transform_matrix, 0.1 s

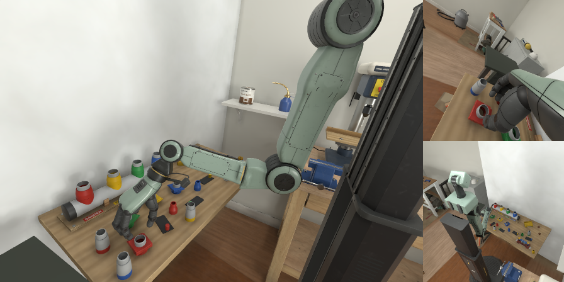R 480 229 95, 0 0 -100, 43 90 0, 48, tips 19 23 149, 31 90 150, 8 90 150, -14 48 80. Base. Camera 120 588 610, 35 -85 -38, -90 -41 10
matrix: -0.902 0.432 0.001 0.480 0.432 0.902 0.001 0.229 -0.001 0.001 -1.000 0.095; gripper: 0.048; thumb: 0.019 0.023 0.149; index: 0.031 0.090 0.150; middle: 0.008 0.090 0.150; ring: -0.014 0.048 0.080
base: 0.000 0.000 0.000

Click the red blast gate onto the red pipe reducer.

matrix: -0.901 0.433 0.001 0.479 0.433 0.901 0.001 0.229 -0.001 0.001 -1.000 0.070; gripper: 0.042; thumb: 0.019 0.024 0.149; index: 0.031 0.089 0.150; middle: 0.008 0.089 0.150; ring: -0.013 0.048 0.080
